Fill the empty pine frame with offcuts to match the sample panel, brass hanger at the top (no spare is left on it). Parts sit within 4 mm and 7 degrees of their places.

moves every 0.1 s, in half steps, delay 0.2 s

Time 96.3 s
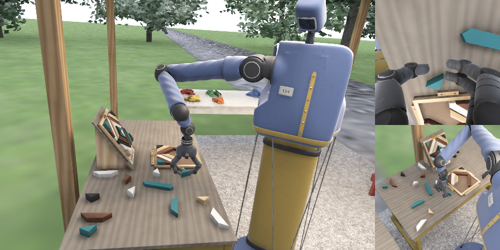C521 R509690563500600498400500504032t500472658i515527660m485526660e470573661

R518498472503496501500
R517498471501494502500e501542471
R517498471500494500500e493516469
R517498471500494500500e486502466
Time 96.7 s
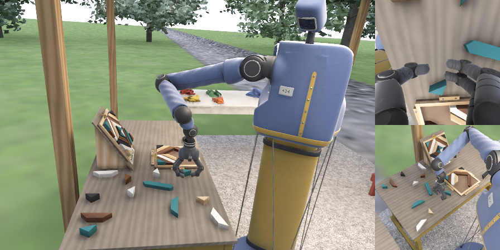C521 R512690558500600499400500501032t500472658i515527660m485526660e472587656

R518498472500494500500e484494463
R517496471e482490459
R517496471500496500500e482486459
R517498471500494500500e485490460
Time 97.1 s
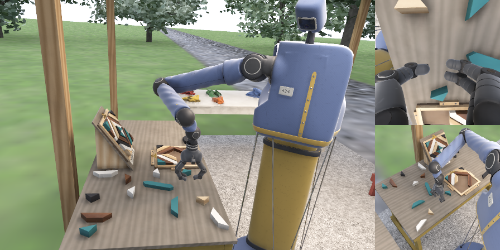C521 R515690551500600499400500496032t500472658i515527660m485526660e469591647

R518498472500494500500e486490462
R518498472500494500500e486490462
R517496471500494500500e488492461
R517496471500494500500e489494460
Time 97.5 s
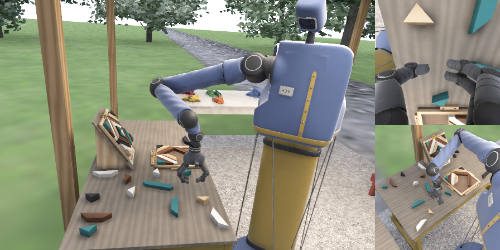C521 R518690544500600499400500492032t500472658i515527660m485526660e466590637

R519496470500494500500e489494460
R519496470500494500500e489492460
R522496460500494500500e488492446
R528498450500492500500e488492427
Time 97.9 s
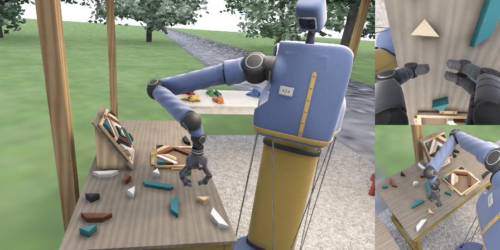C521 R521690538500600499401500487032t500472658i515527660m485526660e463590627

R529496444502490499500e489494422
R532496445502490499500e492496423
R535498439500488500500e495496416
R543498422500484500500e499496392
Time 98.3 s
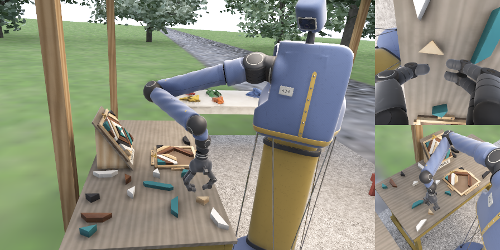C521 R527690527501600500402500481032t500472658i515527660m485526660e461589611

R552496402500482500500e505492368
R555496395501482502500e512496363
R551496400501482502500e515482371
R547498417500484500500e512460387
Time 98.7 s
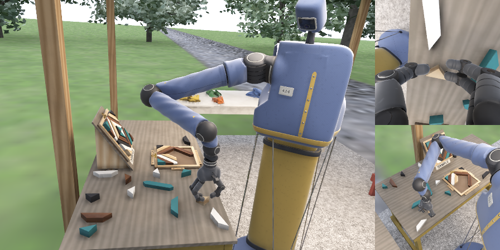C521 R535690512501600500404501471032t500472658i515527660m485526660e461588586

R537496435500488500500e509448408
R527504455498490501500e507452432
R516514473e507462454
R509516488499498498500e504474476
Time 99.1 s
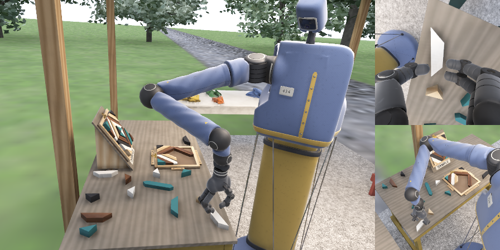C521 R545690492500600500409500460032t500472658i515527660m485526660e464581560

R504512495e499482494
R502506499e498490501
R503502501
hold
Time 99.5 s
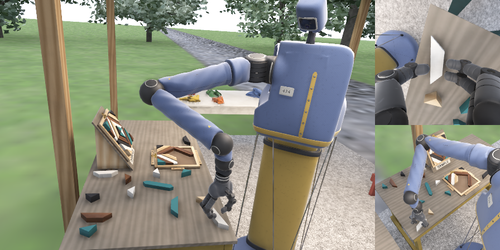C521 R546694489500600500409500458032t500472658i515527660m485526660e466575551

hold
hold
R504504502501498502500e499496498
R505512504e500492493
R506518501e499492494
